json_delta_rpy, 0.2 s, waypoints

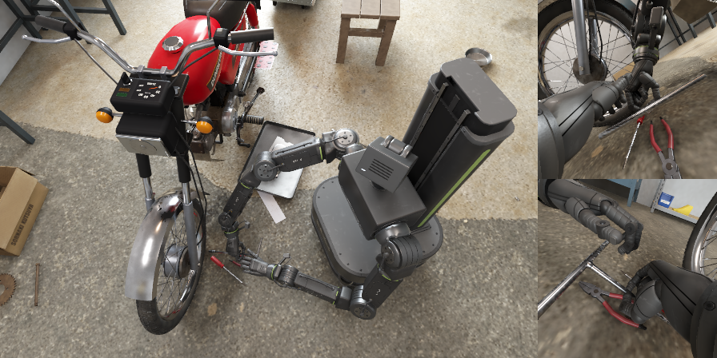R 562 -69 78, -33 24 -91, 58 82 0, 0, tips 14 34 88, 16 48 91, 5 38 53, -9 36 47, -18 35 43. L 540 -15 113, 37 -43 -82, -74 40 -54, 0, tips 54 -81 67, 19 -68 88, 4 -71 94, -11 -66 89, -27 -58 76. Base. Camera 476 394 1551, -8 -47 -88, -95 30 -7

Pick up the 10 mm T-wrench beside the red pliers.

{"right": {"position": {"x": 0.1, "y": -0.1, "z": -0.1}, "rotation": {"roll": -0.5, "pitch": -0.5, "yaw": 0.0}, "thumb": {"thumb_x": 5.2, "thumb_y": 23.3, "thumb_z": -17.8}, "index": {"index_x": 6.0, "index_y": -24.0, "index_z": -22.1}, "middle": {"middle_x": 0.0, "middle_y": 0.0, "middle_z": -0.1}, "ring": {"ring_x": 0.6, "ring_y": -1.4, "ring_z": 0.5}, "little": {"little_x": 0.3, "little_y": 0.0, "little_z": -0.1}}, "left": {"position": {"x": 0.6, "y": -6.9, "z": -28.3}, "rotation": {"roll": 0.1, "pitch": -0.3, "yaw": 0.6}, "thumb": {"thumb_x": 0.2, "thumb_y": 0.5, "thumb_z": -0.7}, "index": {"index_x": 0.0, "index_y": -0.2, "index_z": 0.2}, "middle": {"middle_x": 0.0, "middle_y": 0.2, "middle_z": 0.2}, "ring": {"ring_x": 0.4, "ring_y": -0.8, "ring_z": 0.8}, "little": {"little_x": 0.3, "little_y": 0.5, "little_z": 0.2}}, "base": {"forward": -0.1, "left": 0.0, "turn_left": 0.0}}
